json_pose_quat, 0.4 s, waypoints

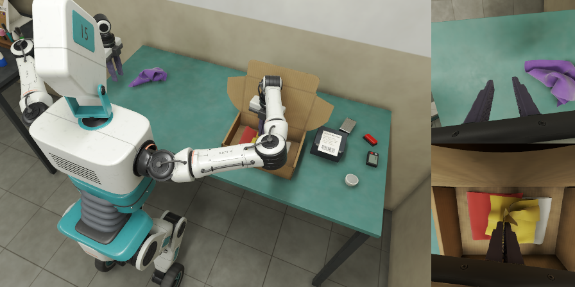R 468 -429 84, 0 0 -100, -14 -99 0, 3. L 494 295 128, 0 0 -100, 100 7 0, 39. Base. Camera -360 -579 1018, 58 25 -77, 40 -91 1
{"right": {"position": [0.468, -0.429, 0.084], "rotation": [0.000, 0.998, -0.069, 0.000], "gripper": 0.003}, "left": {"position": [0.494, 0.295, 0.128], "rotation": [0.000, -0.680, -0.733, 0.000], "gripper": 0.039}, "base": [0.000, 0.000, 0.000]}

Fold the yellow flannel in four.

{"right": {"position": [0.470, -0.414, 0.059], "rotation": [0.000, 0.998, -0.068, 0.001], "gripper": 0.000}, "left": {"position": [0.494, 0.296, 0.128]}}
